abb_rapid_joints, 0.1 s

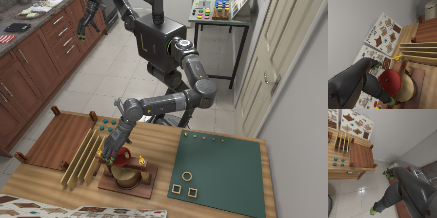R joints 40 114 -2 138 107 -73 44, 272 -318 437, 0 0 -100, 100 0 0, 96, tips 15 -12 123, 21 106 124, 4 106 125, -13 107 122, -28 104 102. L joints 90 62 -84 88 74 -62 25, 564 374 284, 0 1 -100, -100 5 0, 96, tips 15 12 123, 22 -106 124, 3 -106 125, -13 -106 121, -27 -101 104. Torso joints 369. Base. Camera 696 861 1042, -42 -52 -74, -74 67 -4
T_ROB_R: MoveAbsJ [40.1,114.1,-2.3,138.0,107.4,-72.9,44.3], vmax, fine, tool0;
T_ROB_R: g_MoveTo 96.0;
T_ROB_R: Set_thumb [14.9,-12.0,123.1];
T_ROB_R: Set_index [21.1,105.6,124.2];
T_ROB_R: Set_middle [3.9,106.3,125.3];
T_ROB_R: Set_ring [-12.5,106.7,121.6];
T_ROB_R: Set_little [-28.2,104.4,102.2];
T_ROB_L: MoveAbsJ [89.6,62.3,-83.8,87.8,74.0,-61.9,25.3], vmax, fine, tool0;
T_ROB_L: g_MoveTo 96.0;
T_ROB_L: Set_thumb [14.6,11.8,123.1];
T_ROB_L: Set_index [21.6,-105.7,124.2];
T_ROB_L: Set_middle [3.5,-106.2,125.4];
T_ROB_L: Set_ring [-12.9,-106.5,121.4];
T_ROB_L: Set_little [-27.0,-100.9,104.0];
Set_torso [369.2];
Set_base [0.0,0.0,0.0];

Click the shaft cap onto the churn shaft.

T_ROB_R: MoveAbsJ [40.2,114.0,-2.6,138.2,107.1,-72.8,44.4], vmax, fine, tool0;
T_ROB_L: MoveAbsJ [91.7,61.9,-84.2,87.4,75.2,-63.7,24.8], vmax, fine, tool0;
T_ROB_L: Set_thumb [14.6,11.1,123.5];
T_ROB_L: Set_index [21.5,-105.7,124.4];
T_ROB_L: Set_middle [3.6,-106.4,125.4];
T_ROB_L: Set_ring [-12.8,-106.2,122.2];
T_ROB_L: Set_little [-27.8,-104.1,101.7];
Set_torso [370.6];
Set_base [-0.1,0.1,0.0];
